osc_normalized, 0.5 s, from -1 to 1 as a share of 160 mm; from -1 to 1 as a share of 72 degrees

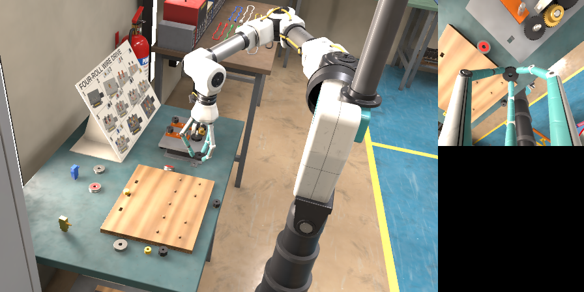R 374 -219 86, 0 0 -100, -94 -35 0, 31, tips 0 -23 198, 18 10 198, -19 12 199. Camera 85 879 918, 17 -80 -57, -95 -29 12

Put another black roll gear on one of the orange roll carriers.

[0.382, -0.428, 0.266, -0.001, -0.006, 0.092, 0.82, 0.000, 0.000, 0.000, 0.000, 0.000, 0.000, 0.000, 0.000, 0.000]
